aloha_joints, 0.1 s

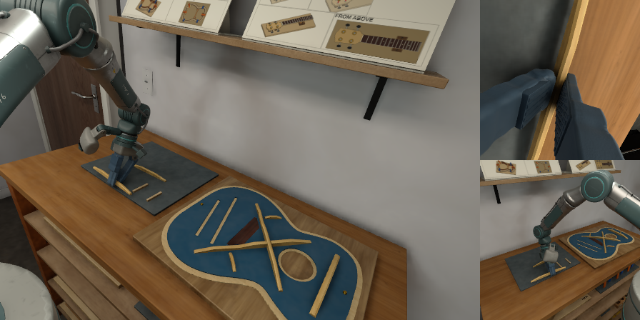R joints -26 53 85 13 63 -67, 501 287 28, -39 3 -92, -92 7 39, 7. Torso joints 272. Base. Camera 88 -383 548, 79 39 -47, 51 -85 14
[-0.457, 0.928, 1.478, 0.226, 1.096, -1.175, 0.08, 0.272, 0.000, 0.000, 0.000]

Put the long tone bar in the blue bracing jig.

[-0.458, 0.900, 1.479, 0.222, 1.124, -1.167, 0.08, 0.273, 0.000, 0.000, 0.000]
